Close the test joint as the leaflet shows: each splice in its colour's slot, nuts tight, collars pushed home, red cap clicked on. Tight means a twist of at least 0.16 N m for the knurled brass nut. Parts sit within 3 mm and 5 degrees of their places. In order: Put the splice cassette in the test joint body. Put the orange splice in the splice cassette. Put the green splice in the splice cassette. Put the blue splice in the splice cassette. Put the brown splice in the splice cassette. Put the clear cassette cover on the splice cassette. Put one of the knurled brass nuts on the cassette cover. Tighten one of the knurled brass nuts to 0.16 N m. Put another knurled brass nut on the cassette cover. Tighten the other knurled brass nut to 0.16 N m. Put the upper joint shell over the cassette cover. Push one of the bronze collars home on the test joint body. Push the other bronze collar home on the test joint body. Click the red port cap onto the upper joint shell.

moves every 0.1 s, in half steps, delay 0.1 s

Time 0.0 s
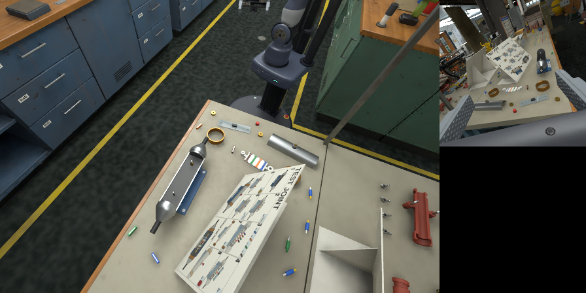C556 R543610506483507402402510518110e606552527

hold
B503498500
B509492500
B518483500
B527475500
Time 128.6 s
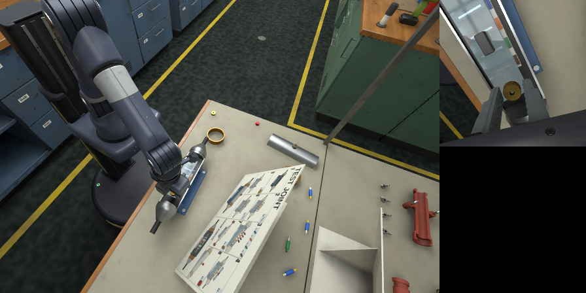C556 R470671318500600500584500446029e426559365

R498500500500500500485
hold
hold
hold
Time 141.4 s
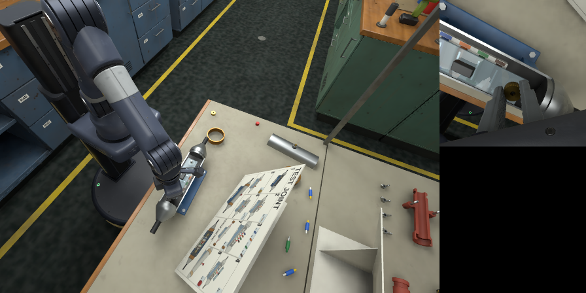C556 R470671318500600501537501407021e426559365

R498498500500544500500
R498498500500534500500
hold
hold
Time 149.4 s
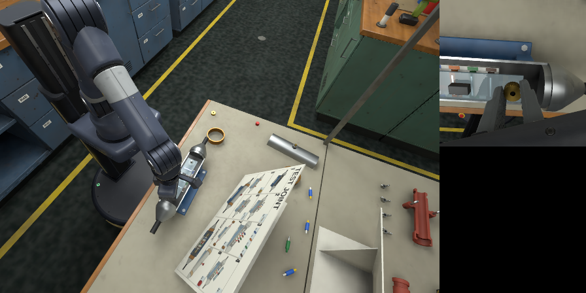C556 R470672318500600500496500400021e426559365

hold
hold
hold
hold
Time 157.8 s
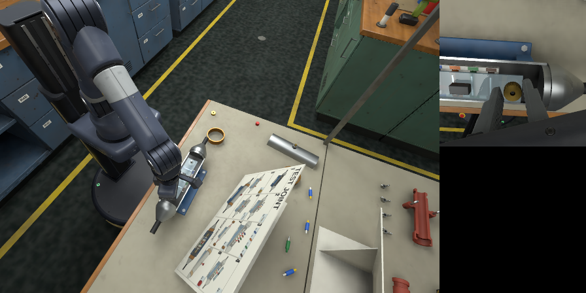C556 R470671318500600501496501400028e426559365

R498500500500480500500
R498502500500468500500
R498502500500462500500
R498500500500466500500
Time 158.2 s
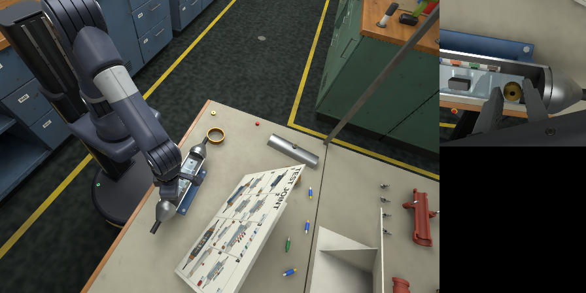C556 R470672318500600501512500401028e426559365

R498500500500480500500
hold
hold
R500498500500500500472
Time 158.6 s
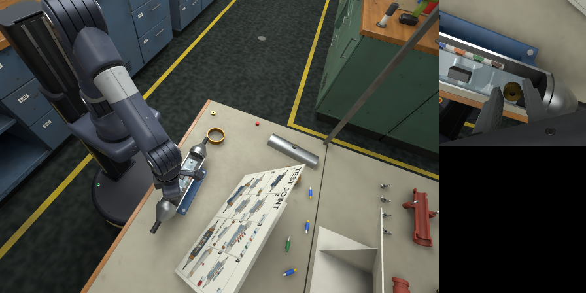C556 R470672318500600500525500403028e426559365

hold
hold
R500500500
R500500500500504500500
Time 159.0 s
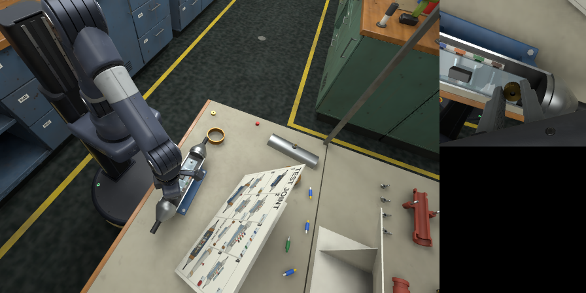C556 R470672318500600501525500403022e426559365

R500500500500512500500
R500500500500516500500
R500500500500512498500
hold
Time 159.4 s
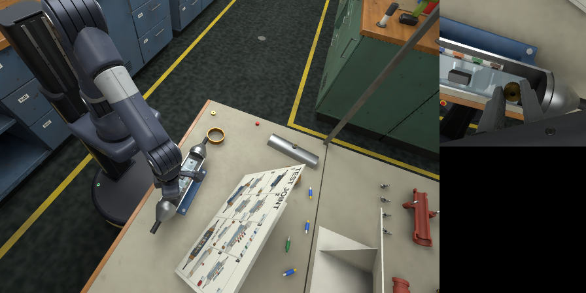C556 R470672318500600501517501401021e426559365

hold
hold
hold
hold
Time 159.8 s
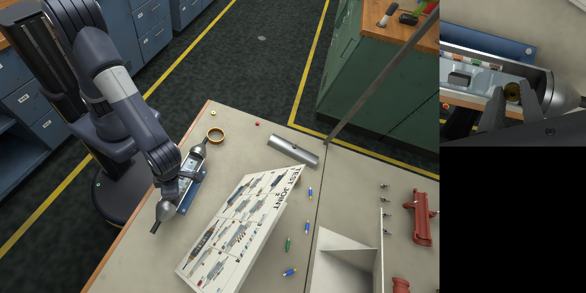C556 R470672318501600500516500401021e426559365

R498498500
hold
hold
hold
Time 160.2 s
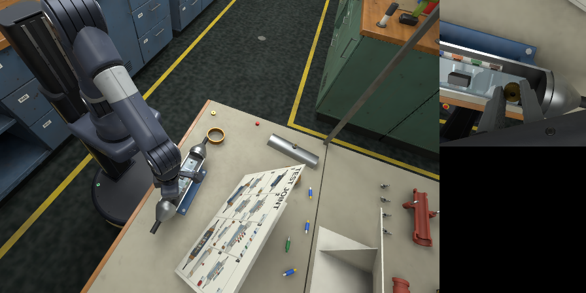C556 R470672318501600500516500401021e426559365

hold
hold
hold
hold
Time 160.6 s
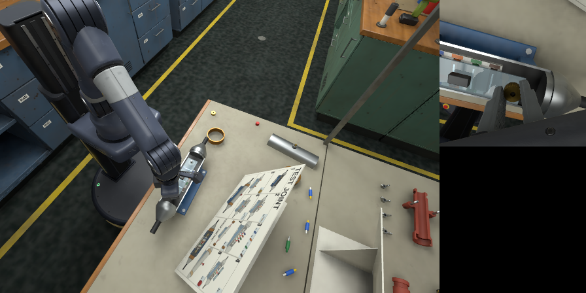C556 R470672318501600500516500401021e426559365

hold
hold
hold
hold
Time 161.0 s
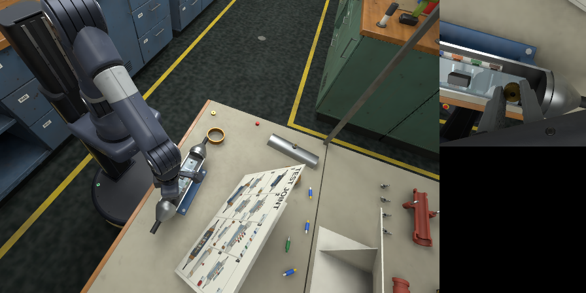C556 R470672318501600500516500401021e426559365

hold
hold
hold
hold
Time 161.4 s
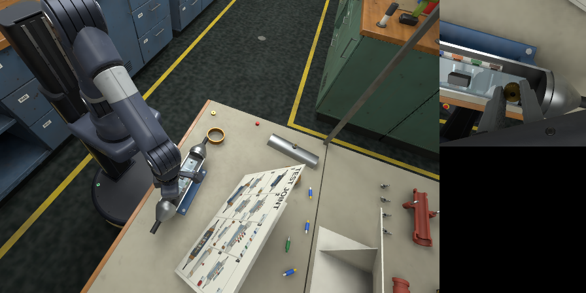C556 R470672318501600500516500401021e426559365

hold
hold
hold
hold
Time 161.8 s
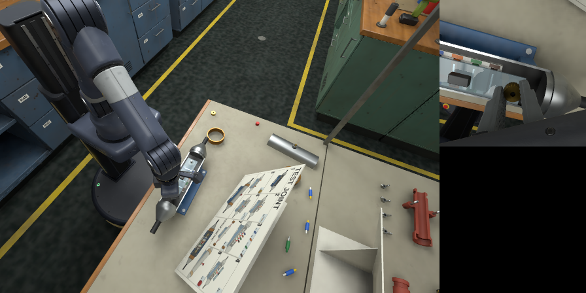C556 R470672318501600500516500401021e426559365

hold
hold
hold
hold
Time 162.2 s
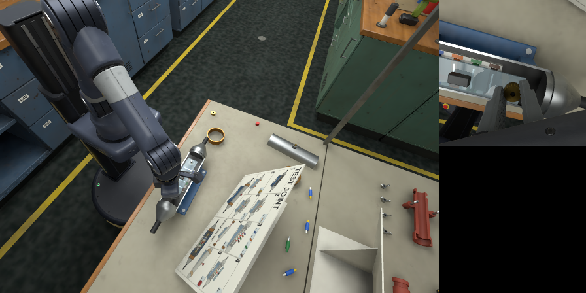C556 R470672318501600500516500401021e426559365

hold
hold
hold
hold
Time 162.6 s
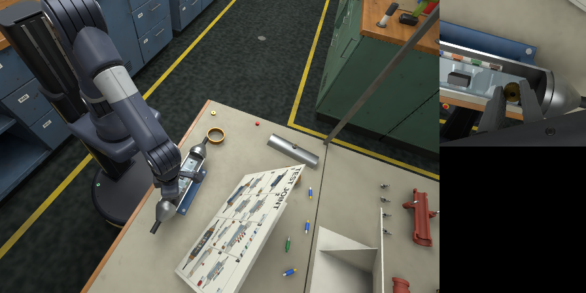C556 R470672318501600500516500401021e426559365

R498498500500538502500
R498498500500570502500
R500498500500556500500
R500498500500524500500
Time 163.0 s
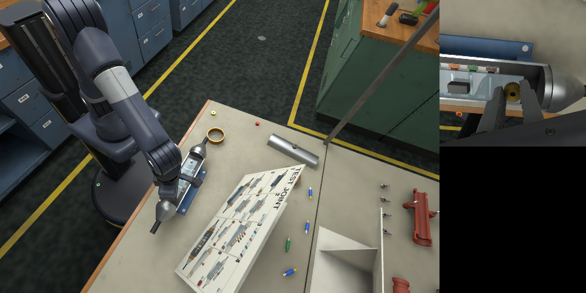C556 R470672318500600500487500401021e426559365

hold
hold
R498498500500518500500
R498498500500530500500
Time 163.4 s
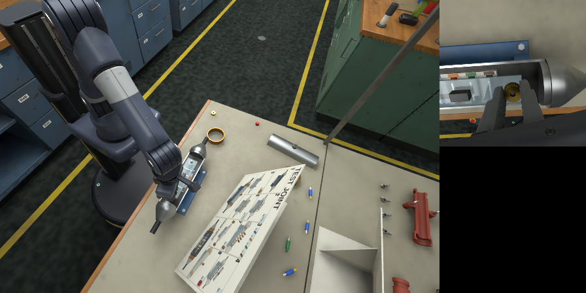C556 R470672318500600500481500402021e426559365

R498498500500524500500
hold
hold
R498498500500502500510
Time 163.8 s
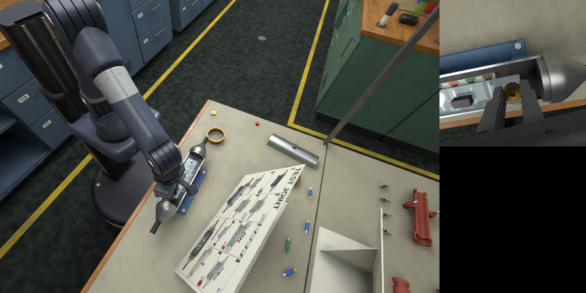C556 R470672318500600500469500405021e426559365

R498498500500502500508
hold
hold
hold
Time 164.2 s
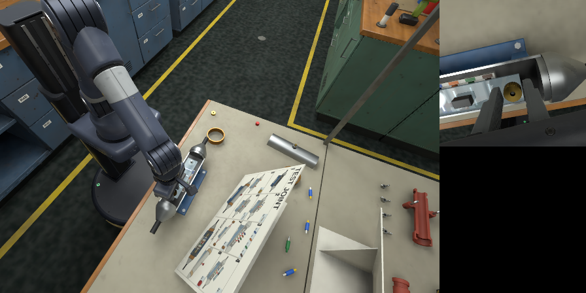C556 R470672318500600500468500405029e426559365

hold
hold
hold
hold
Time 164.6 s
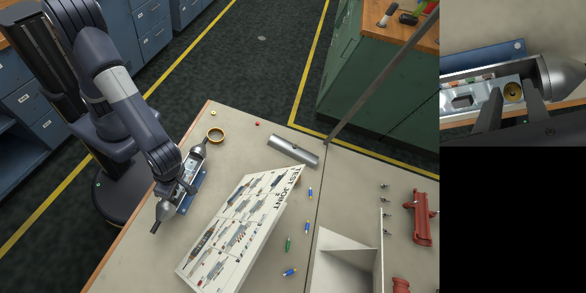C556 R470672318500600500468500405029e426559365

hold
hold
hold
hold
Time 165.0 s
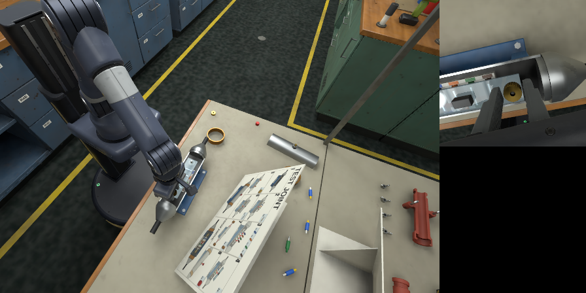C556 R470672318500600500468500405029e426559365

hold
hold
hold
hold
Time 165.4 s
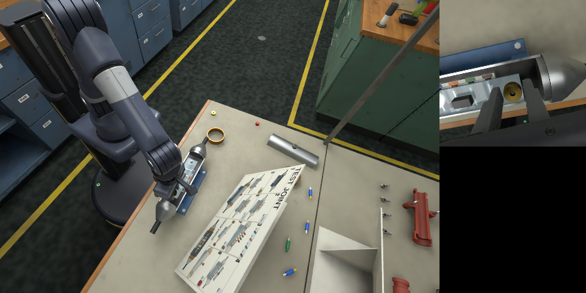C556 R470672318500600500468500405029e426559365

hold
hold
hold
hold
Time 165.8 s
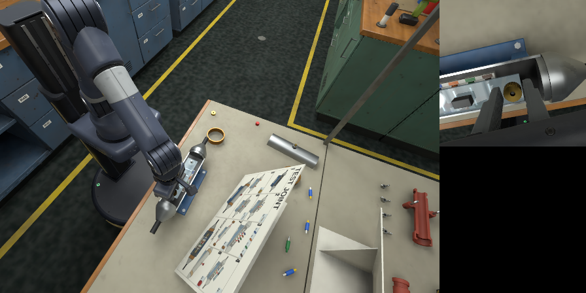C556 R470672318500600500468500405029e426559365

hold
R500474502
R503452512500496500500
R513454542498484498500
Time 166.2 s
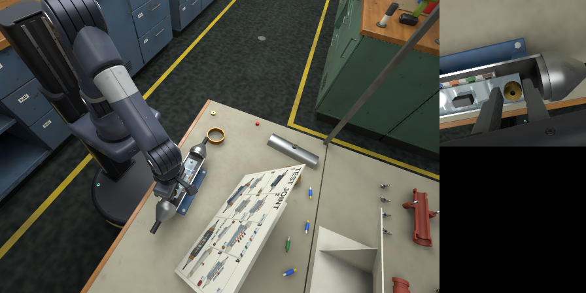C556 R470668318500600500468500405029e424557368

R522472573497474497500
R528480590497468497500
R529486592497464497500
R530490592497464497500
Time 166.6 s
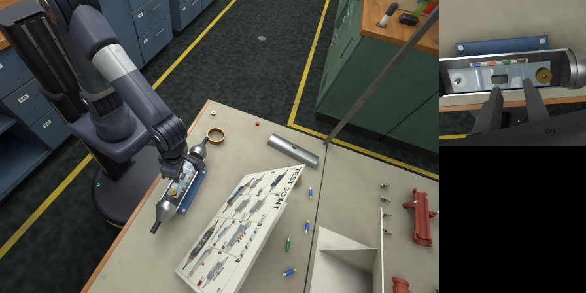C556 R475662334502600498488498401029e420554379

R530492592500464498529
R528496590500464498500
R527498586500464498500
R527500586500464498500
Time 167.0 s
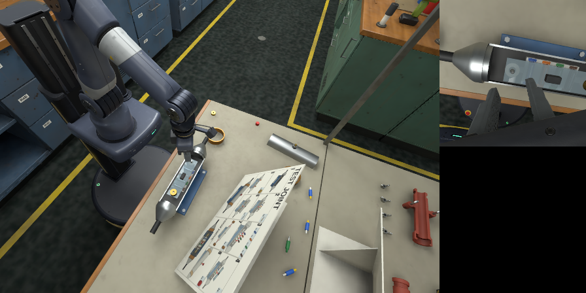C556 R481661354504600497515496401045e417552386

R527502584502464498500
R527504584502464498500
R527506586500464498500
R527510586500464500500
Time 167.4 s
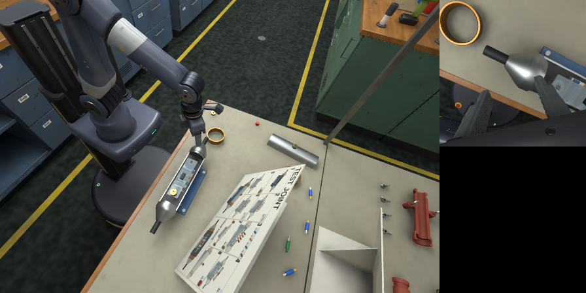C556 R487661372506600498541496409058e418552390

R527512586502462500500
R530516588502462500500
R528520588500464500500
R529526592500464502500
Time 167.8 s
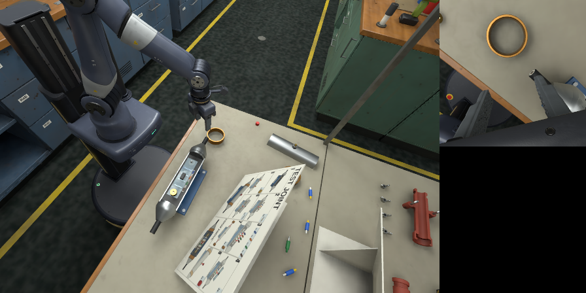C556 R493665391506600499565495424058e424554394

R529530592502464502500
R529536592500464502500
R528542590500466502500
R527550586501470504500
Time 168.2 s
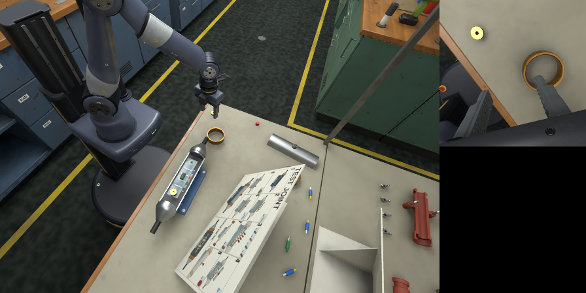C556 R499672412504600500583496444058e436558401

R524554579501472504500
R517550560501478504500
R511540543501484504500
R507522521500492502500
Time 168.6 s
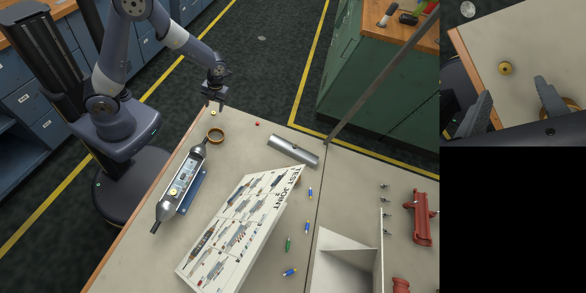C556 R503683427501600500592499461058e447565409

hold
hold
hold
hold
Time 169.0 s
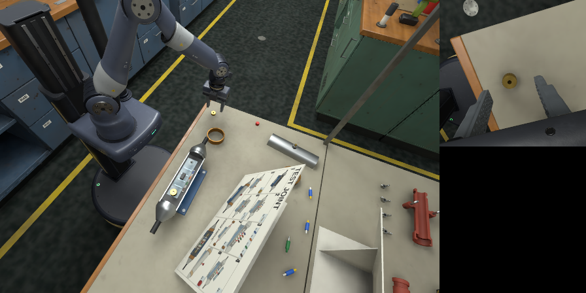C556 R504684429500600500593500463058e448565409

hold
hold
R499498496
hold
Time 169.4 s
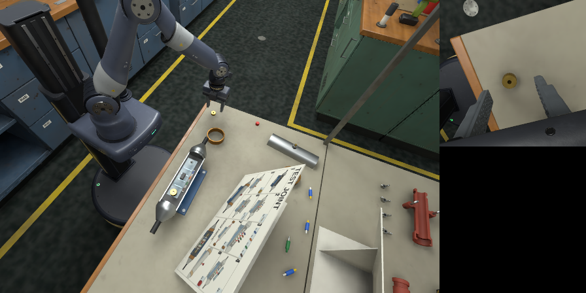C556 R504684429500600500593500463058e448565409

hold
R498498500
hold
hold
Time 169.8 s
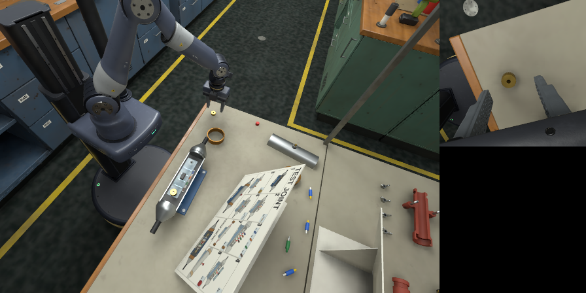C556 R504684429500600500593500463058e448565409

hold
hold
hold
hold
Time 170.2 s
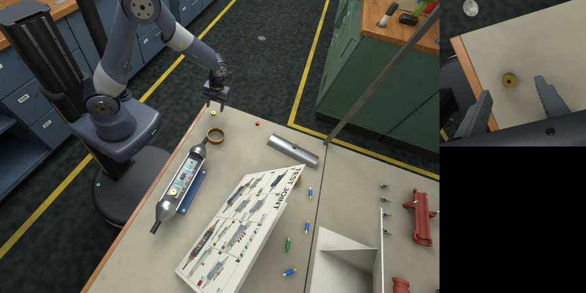C556 R504684429500600500593500463058e448565409

R492524502500500500484
R488546503500498500500
R492546502
R496534499
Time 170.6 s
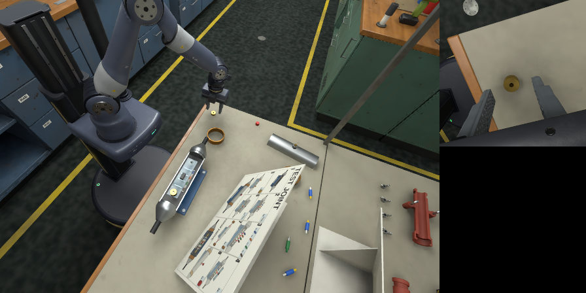C556 R503691429500600500593500464043e451568411

R498520498
hold
hold
R498498498500500500475
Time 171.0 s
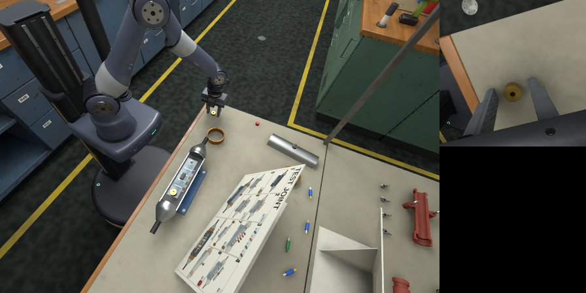C556 R503694429500600500593500464042e453569411

hold
hold
hold
hold
